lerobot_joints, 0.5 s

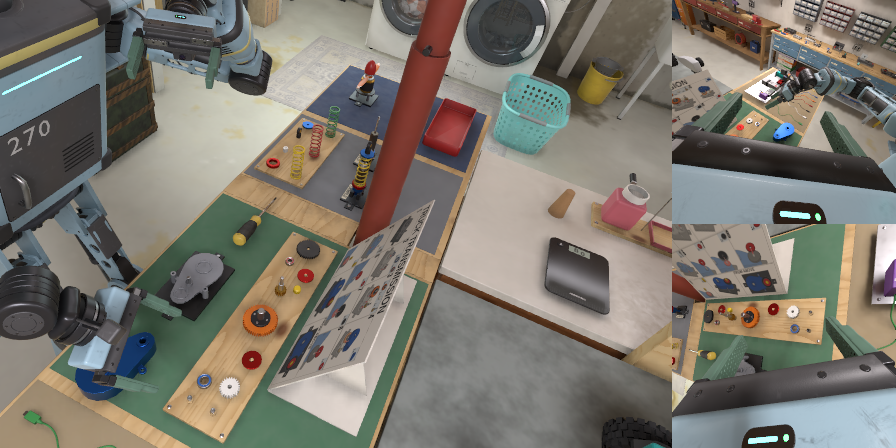R joints 81 63 -69 109 -106 52 34, 546 -260 192, 56 40 -73, 30 -91 -27, 110. L joints 83 30 -30 131 -105 73 25, 381 27 481, 41 -87 -29, -90 -43 0, 110. Torso joints 498. Base. Camera 841 -521 884, -17 68 -71, 91 39 16
{"right_j1.pos": 81.1, "right_j2.pos": 63.0, "right_j3.pos": -69.5, "right_j4.pos": 109.4, "right_j5.pos": -106.3, "right_j6.pos": 51.6, "right_j7.pos": 34.2, "right_grip.pos": 100, "left_j1.pos": 82.8, "left_j2.pos": 29.6, "left_j3.pos": -29.6, "left_j4.pos": 130.8, "left_j5.pos": -104.6, "left_j6.pos": 73.1, "left_j7.pos": 25.0, "left_grip.pos": 100, "t1.pos": 497.6, "forward.pos": 0.0, "left.pos": 0.0, "turn_left.pos": 0.0}

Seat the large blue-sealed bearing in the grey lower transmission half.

{"right_j1.pos": 90.2, "right_j2.pos": 53.8, "right_j3.pos": -84.3, "right_j4.pos": 106.2, "right_j5.pos": -112.5, "right_j6.pos": 56.3, "right_j7.pos": 35.7, "right_grip.pos": 100, "left_j1.pos": 82.8, "left_j2.pos": 29.6, "left_j3.pos": -29.6, "left_j4.pos": 130.8, "left_j5.pos": -104.6, "left_j6.pos": 73.2, "left_j7.pos": 25.0, "left_grip.pos": 100, "t1.pos": 497.1, "forward.pos": -0.2, "left.pos": -0.1, "turn_left.pos": 0.0}
